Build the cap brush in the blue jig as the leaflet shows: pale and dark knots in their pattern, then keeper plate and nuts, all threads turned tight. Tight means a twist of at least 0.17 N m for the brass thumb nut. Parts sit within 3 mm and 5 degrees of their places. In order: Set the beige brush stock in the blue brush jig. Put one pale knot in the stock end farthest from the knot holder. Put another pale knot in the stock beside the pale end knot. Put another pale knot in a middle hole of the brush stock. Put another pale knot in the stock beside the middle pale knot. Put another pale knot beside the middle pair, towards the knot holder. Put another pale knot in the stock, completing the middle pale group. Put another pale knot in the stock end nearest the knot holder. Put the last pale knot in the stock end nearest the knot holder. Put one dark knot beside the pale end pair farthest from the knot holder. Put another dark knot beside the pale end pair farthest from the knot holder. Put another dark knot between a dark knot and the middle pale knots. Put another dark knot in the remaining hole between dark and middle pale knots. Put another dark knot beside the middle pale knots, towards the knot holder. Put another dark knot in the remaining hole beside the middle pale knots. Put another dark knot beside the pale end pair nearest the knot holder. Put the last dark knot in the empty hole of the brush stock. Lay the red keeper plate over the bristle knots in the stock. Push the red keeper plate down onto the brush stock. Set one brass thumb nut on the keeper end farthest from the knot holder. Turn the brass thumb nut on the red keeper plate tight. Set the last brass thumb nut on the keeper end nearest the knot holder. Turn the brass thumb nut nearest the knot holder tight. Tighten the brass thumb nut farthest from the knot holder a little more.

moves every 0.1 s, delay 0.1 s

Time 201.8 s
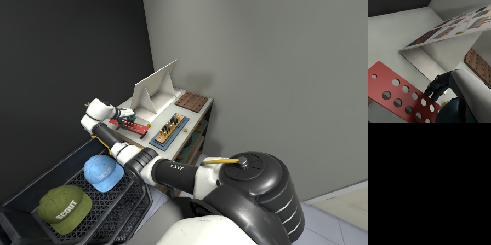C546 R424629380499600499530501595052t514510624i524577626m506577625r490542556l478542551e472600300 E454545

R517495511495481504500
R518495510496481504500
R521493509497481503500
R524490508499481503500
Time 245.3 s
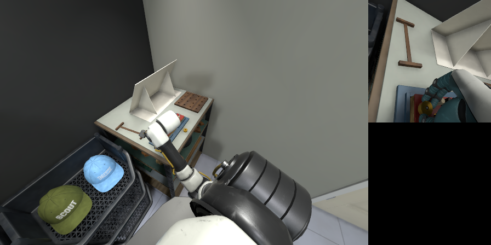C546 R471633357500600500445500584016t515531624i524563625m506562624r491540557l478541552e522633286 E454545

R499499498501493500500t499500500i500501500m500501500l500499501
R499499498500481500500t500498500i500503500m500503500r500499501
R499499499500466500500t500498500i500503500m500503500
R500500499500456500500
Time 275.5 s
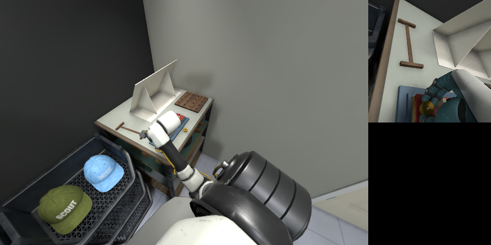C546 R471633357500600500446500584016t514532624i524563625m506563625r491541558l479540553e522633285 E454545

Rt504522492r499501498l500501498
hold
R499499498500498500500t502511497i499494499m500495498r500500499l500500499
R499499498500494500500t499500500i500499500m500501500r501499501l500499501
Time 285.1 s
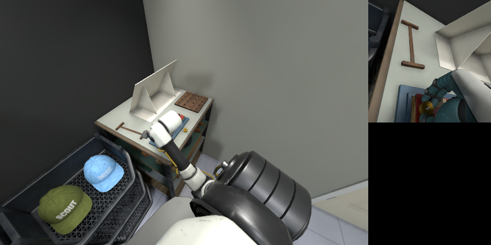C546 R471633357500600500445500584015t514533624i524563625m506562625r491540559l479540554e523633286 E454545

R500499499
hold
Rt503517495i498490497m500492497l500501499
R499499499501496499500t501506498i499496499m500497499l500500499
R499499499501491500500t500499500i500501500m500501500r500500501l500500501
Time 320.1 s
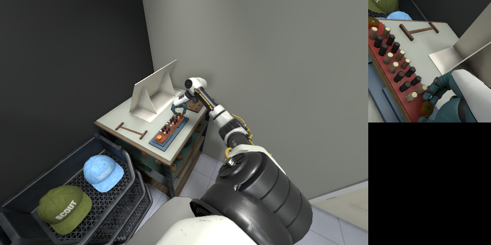C546 R496633403500600500400500503022t515529624i524566625m506565625r490540565l478539559e553596332 E454545

R501499498500501500500t500499500i500496500m500501500
R501500498500511500500i500498500m500501500
R501500498501527499500t501509497i499497499m500495498r500500499l501500499
R501499497501540500500t501515496i498495498m499492497r500500497l501500497
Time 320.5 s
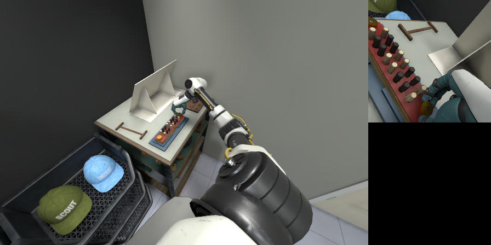C546 R496633403500600500401500512021t515529625i524563625m507565626r490540566l478539560e557597330 E454545

R501499497501546501500t501512497m499493498
R500499498500547501500t502513497i499493498m499493498r500500497
R500499498500548500500t502515495i499491497m500491496r500500497l501500497
R500499498500552500500t502516495
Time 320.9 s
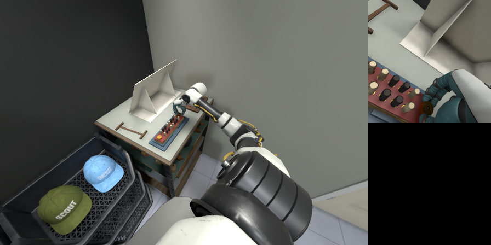C546 R496633403500600500426500567017t515532624i524563625m506563625r490540563l479539557e563602324 E454545

R500498498501549500500t502519493i498490497m500490496r500500497
R500498498501532500500t502520493i498489497r500501497l500500498
R500498498l500500498
Rr500501497l500501498
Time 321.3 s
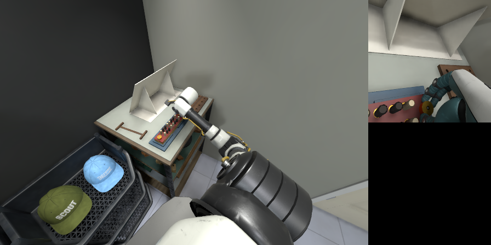C546 R496633403500600500470500596015t514533624i525563625m506563625r490540559l479539554e553612319 E454545

Rr500501498l500501498
Rt503518494i497491497
R500498498500498500500t501508498i499496499m500496499l501500500
R500498498500493500500t500499500i500501500m500501500r500499501l500499501
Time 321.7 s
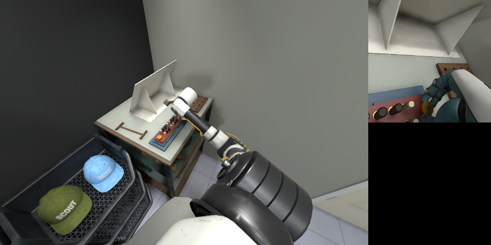C546 R496633403500600500470500595016t514532624i524563625m506563625r490541557l479540552e553611320 E454545

R501499499500479500500t500498500i501502500m500503500
R501499499500462500500t500497500i500503500m500504500
R501499499500452500500
R501499499500451500500i500502500m500501500
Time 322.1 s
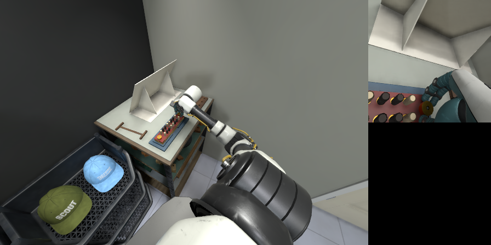C546 R496633403501600500439500580022t514529624i525566625m506567625r490540558l478539553e560606322 E454545

R500499498500452500500t500499500r500500501l501500501
R500499498500454500500t500499500r500500502l501500502
R500499498500454500500t500498500i499500500
R499499497500465501500r500500502l500500502
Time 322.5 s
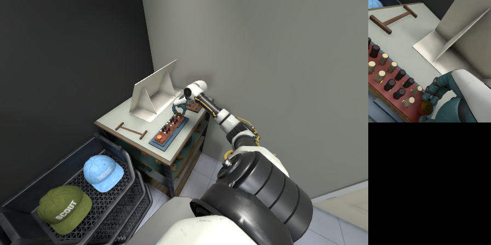C546 R496633403501600500402501520024t514528624i525567625m506567625r490540560l479539554e557597330 E454545

R499498497500481501500t501499500r500500502
Rl500500502
Rr500500502
Rm501500500r500500502l500500502
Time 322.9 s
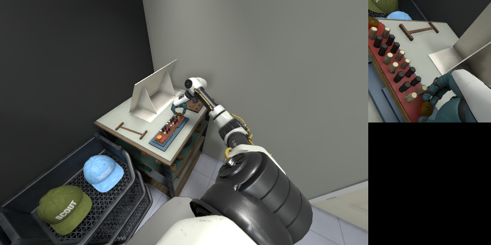C546 R496633403500600500400500503025t515527624i524567625m506567625r490540562l478539556e553596332 E454545

Rt500504500i500495500m501495500r500500504l500500503
hold
R501500498500501500500t500504500i500495500m500495500
Rt500501500i500499500m500499500
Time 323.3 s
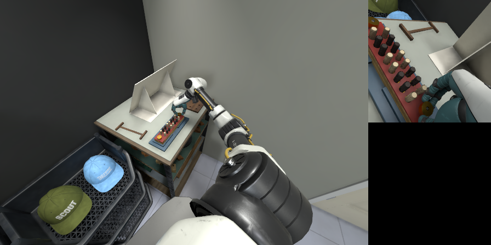C546 R496633403500600500400500503020t515529624i524564626m507564626r490540566l478539559e553596332 E454545

R501500497500505500500t501509498i499495499m499495498r500500499l501500499
R502500498500520500500t502518494i498491497m499492496r500500497l501500497
R502500498501536500500t503522492i498489496m499489495
R501499497501545500500r500500497
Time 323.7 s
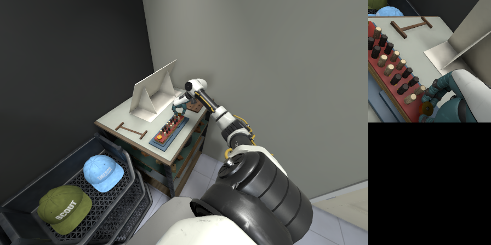C546 R496633403500600500404500528017t515531624i524563626m506563625r490540563l479539557e560597329 E454545

R500499497501546500500t502521493i498487496m500489496r500500497l501501498
R500499497500547500500l501501498
R500499497500550500500r500500497l500501498
R500499498500552500500m499488495r500500497l500500498
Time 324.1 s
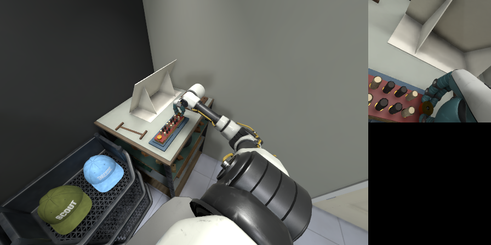C546 R496633403500600500440500580016t515532624i524563626m507563626r491540561l479540555e561604323 E454545

R500499498501539500500
R500499498501520500500r499501498l500500498
hold
R501499498
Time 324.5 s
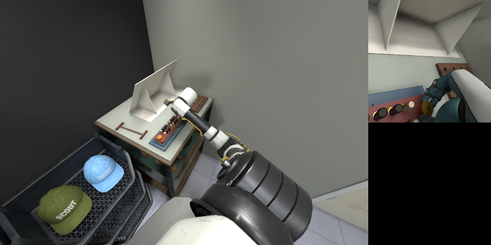C546 R496633403500600501471499596016t514531624i524562626m506563625r490540558l479540552e553612319 E454545

Rt503521493r500501499l500501499
R500499498500498500500t502513496i498492497m500493497
R501499498500495500500t500502500i500499500m500499500r500499500l500500501
R501499498500485499500t500498500i500502500m500502500r500499501l500499501
